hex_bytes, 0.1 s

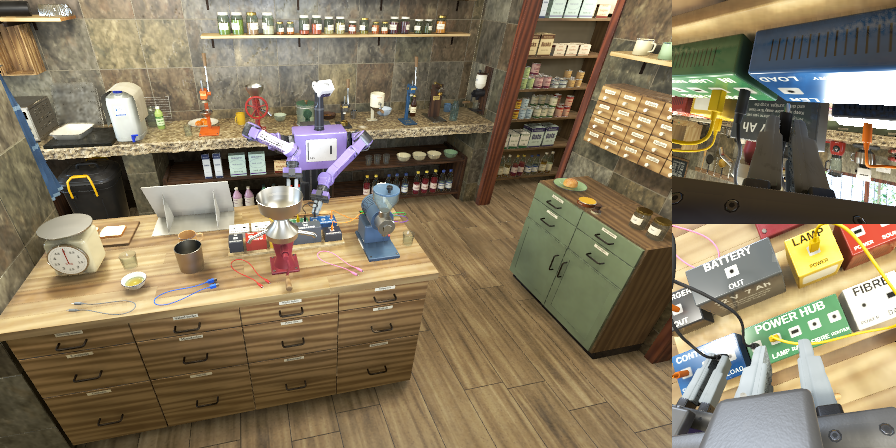R -213 908 1769, 1 85 -53, -100 0 -2, 27. L -95 1028 1765, -25 55 -79, 95 0 -31, 11. Base. Camera 1128, 1 53 85, 100 -1 0

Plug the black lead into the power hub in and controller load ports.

800800800800800800B5C800800800800800800FFF800800800
